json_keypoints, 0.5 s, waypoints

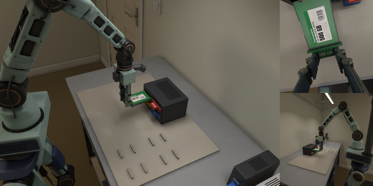R 440 131 114, -1 1 -100, 32 -95 -2, 39. Base. Camera 341 -728 846, 15 77 -62, 98 -19 1
{"arm": {"points": [441.2, 129.5, 234.4, 430.2, 158.8, 114.9, 449.0, 103.4, 113.9]}, "base": [0.0, 0.0, 0.000]}

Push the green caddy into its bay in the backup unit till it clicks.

{"arm": {"points": [446.5, 135.7, 235.0, 438.4, 160.4, 115.2, 453.1, 112.8, 114.8]}, "base": [0.1, 0.1, 0.000]}
